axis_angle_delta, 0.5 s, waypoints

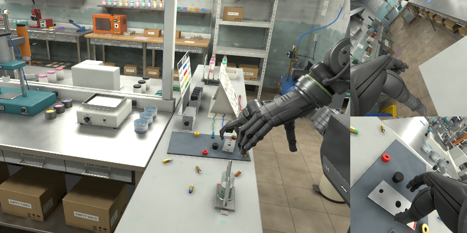R 391 -463 57, 0 0 -100, 96 -28 0, 60, tips 13 3 105, 20 75 105, 5 75 105, -8 34 55, -18 33 50. L 486 299 455, 0 0 -100, -100 0 0, 81, tips 13 10 103, 18 -89 104, 3 -90 105, -11 -90 102, -24 -88 86. Base. Camera 665 771 719, 0 -91 -41, -100 -3 5

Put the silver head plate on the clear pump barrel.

right position: -0.2 -0.1 -3.4; gripper: 6.0; thumb: 0.0 0.0 0.0; index: 0.0 0.0 0.0; middle: 0.0 0.0 0.0; little: 0.0 0.0 0.0
left position: 0.0 0.0 0.0
base: 0.0 0.0 0.0
